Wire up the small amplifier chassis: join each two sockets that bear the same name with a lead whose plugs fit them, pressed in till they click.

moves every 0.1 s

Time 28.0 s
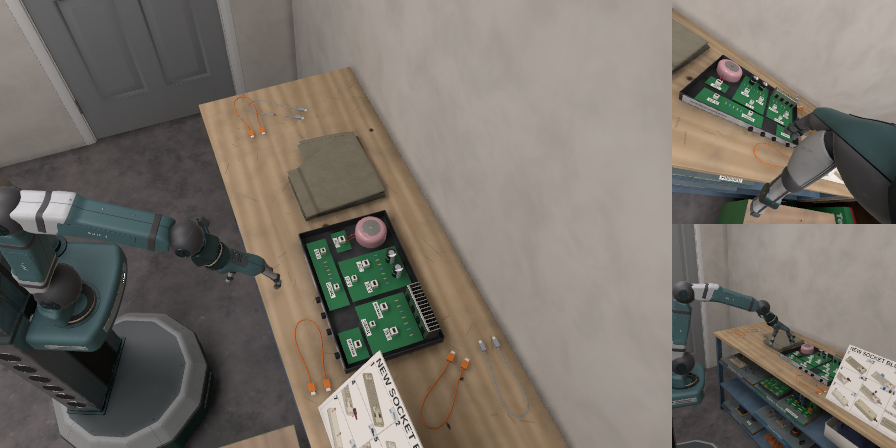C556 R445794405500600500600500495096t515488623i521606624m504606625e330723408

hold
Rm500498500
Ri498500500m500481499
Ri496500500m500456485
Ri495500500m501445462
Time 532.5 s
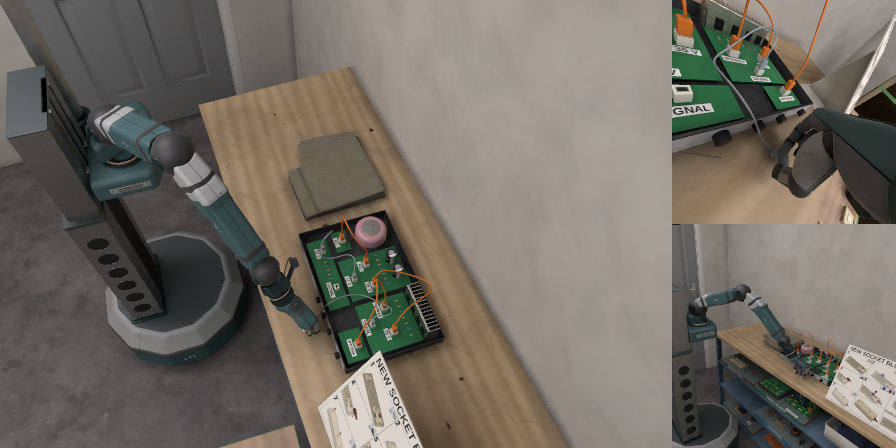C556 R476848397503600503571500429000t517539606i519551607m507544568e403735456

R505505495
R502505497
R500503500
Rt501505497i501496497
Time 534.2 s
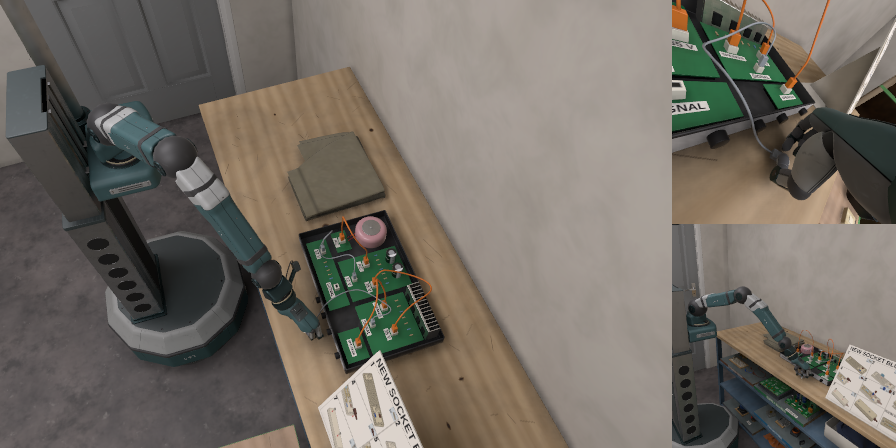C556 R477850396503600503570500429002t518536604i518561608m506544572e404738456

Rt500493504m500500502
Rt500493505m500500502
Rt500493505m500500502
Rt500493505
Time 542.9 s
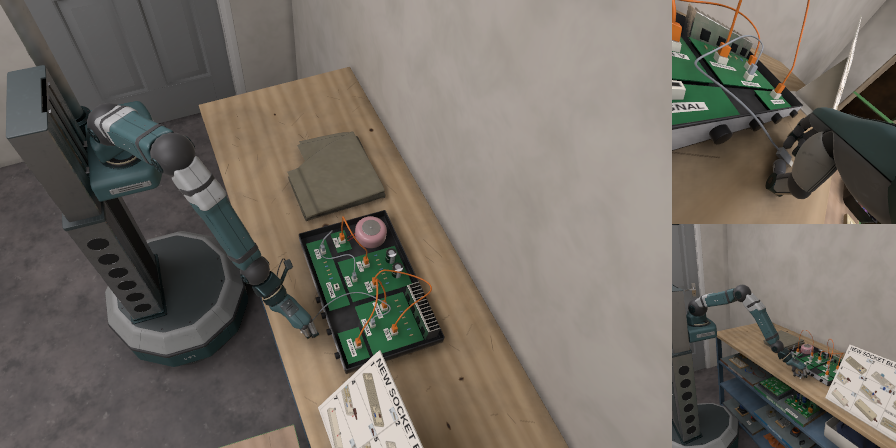C556 R476850396521597492565480426011t517528606i517566608m506543574e403736456

Rt500503500i500495500
Rt500508500
hold
Rt500502500i500495500
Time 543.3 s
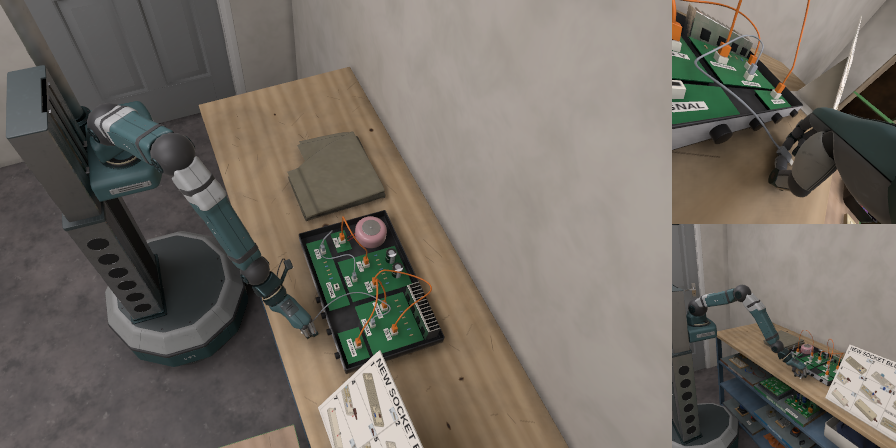C556 R476850396521597492565480426004t517534606i518561608m506543574e403736456

hold
Rt501500500i500499500
Rt500499499i500499499
Rt501502498i501497498m500500497
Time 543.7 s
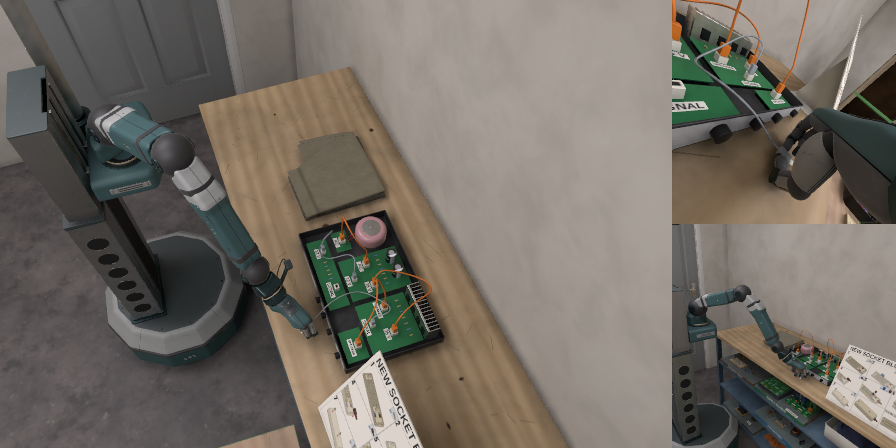C556 R476850396521597492565480426003t518533606i518559608m506543574e403736456

Rt500504497i501495497
Rm500500497
Rt500505498i501494498m500500497
Rm500500497
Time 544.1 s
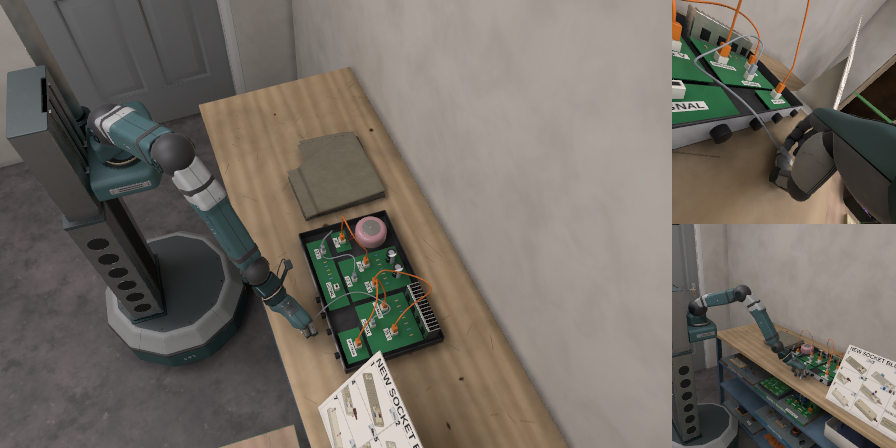C556 R476850396521597492565480426001t518535605i519558608m507544570e403736456

Rm500500497
Rt501506498i501494497m500500497
Rm500500497
hold
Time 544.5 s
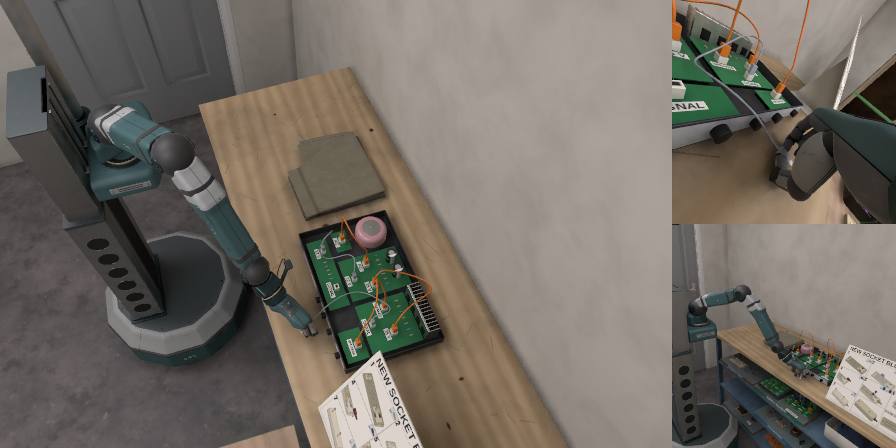C556 R476850396521597492565480426001t518535606i519558608m507544566e403736456

Rm500500497
hold
hold
R499500500500499502500t500503499i500497499
R498500500499497504500t500500499i500499500m500500501
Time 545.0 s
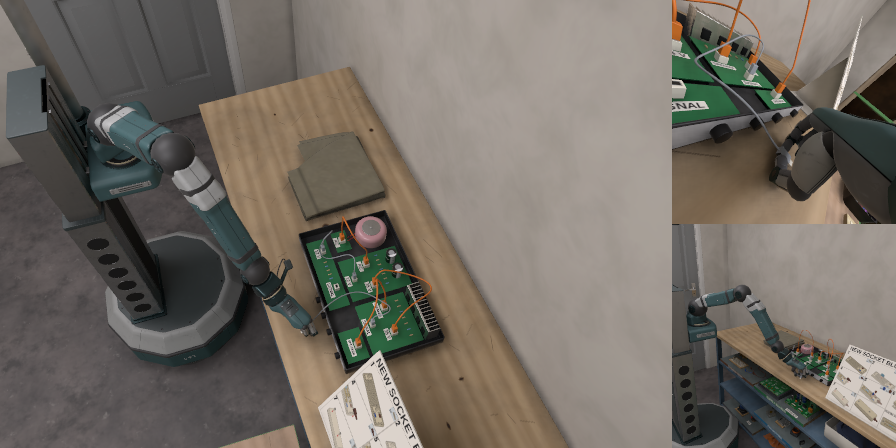C556 R476850396520598492565481427001t518535606i518558608m507544564e403736456

R498500499497493508500t500499500i501500500
R497501499497491511500t501500500i500500499
R497501499496491510500t500501500
R497500499496491508500t500501500i500499500
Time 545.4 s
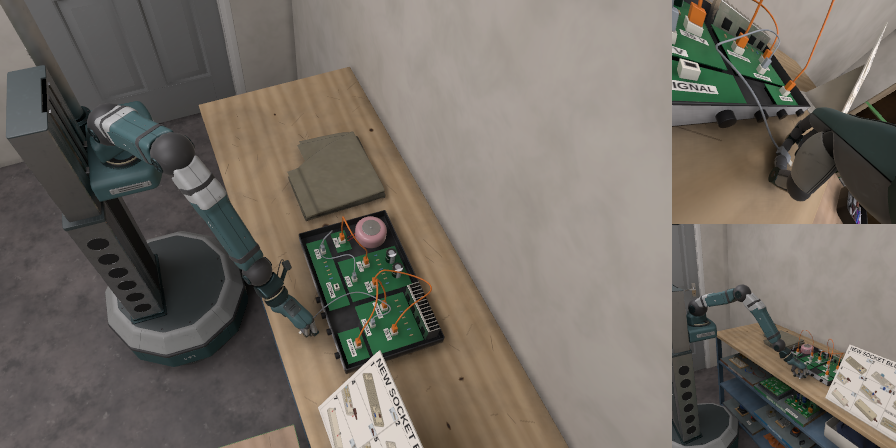C556 R474850396508599489575487436002t518534606i518559608m507544565e403736456

R498500499496492507500i500499500
R498500499497493507500
R498501499496492507500i500498499
R498500499495491507500
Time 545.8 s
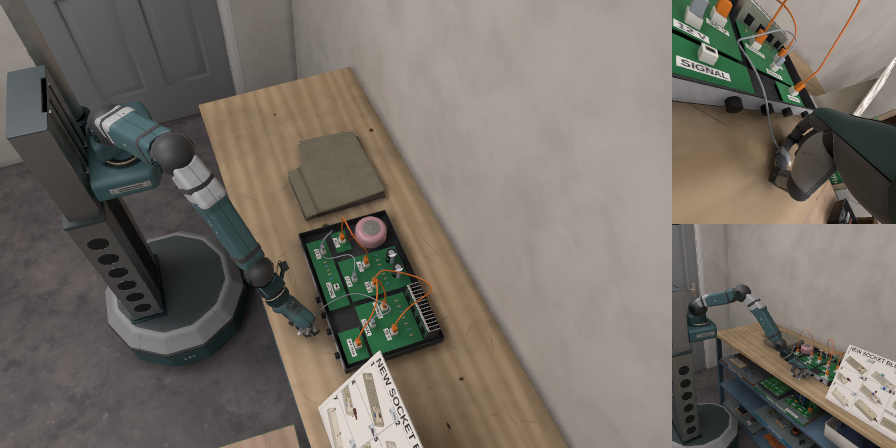C556 R473851395499599484584492446002t518534606i518559608m507544565e403736456

R498500500496492506500
R498500500496493505500i501498499
R498500499495492505500
R498500499494490506500t500502499
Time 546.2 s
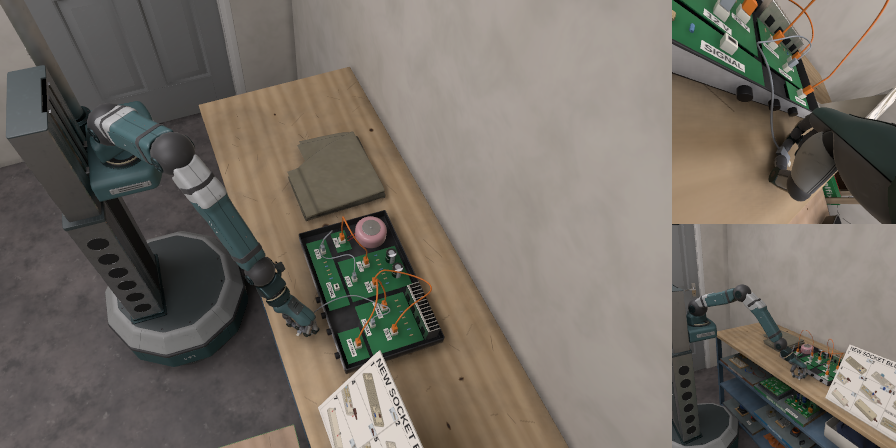C556 R472851394494597478589495455002t518534606i519558608m507544565e403736456

R498500500494491505500
R498501500495493504500
R499501500494492504500
R499501500493491504500
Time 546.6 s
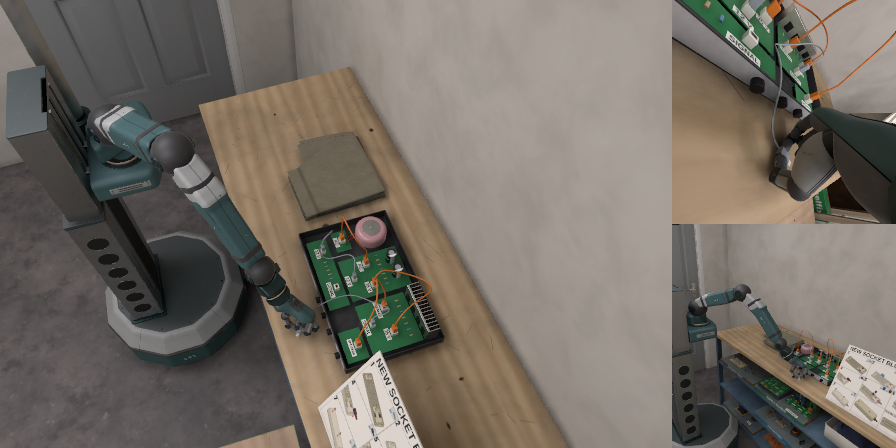C556 R471850394491594467595499469002t518534606i519558608m507544565e403735456

R499501500493492503500t499502500
R499501500494493502500i500498500
R500501500493493502500
R500501500492492502500t500502499
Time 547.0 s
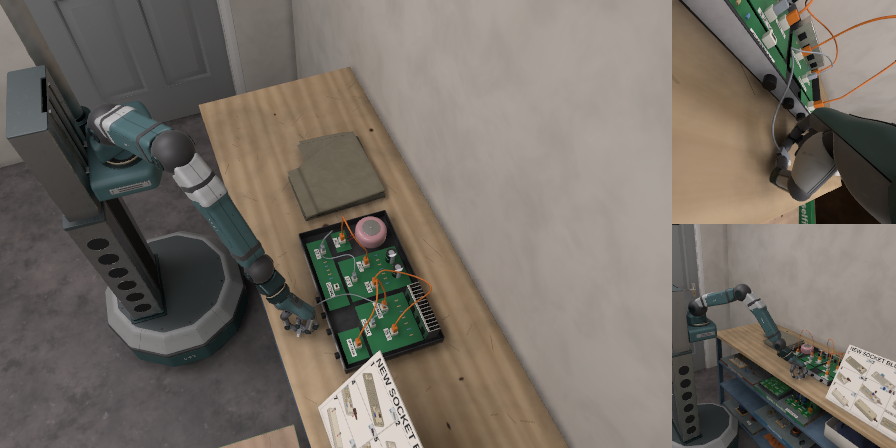C556 R471850393491590458598500479002t517534606i519558608m507544565e403735457

R499501500492493501500
R499501500493494501500
R500501500492494501500t501502499
R500501500491493501500
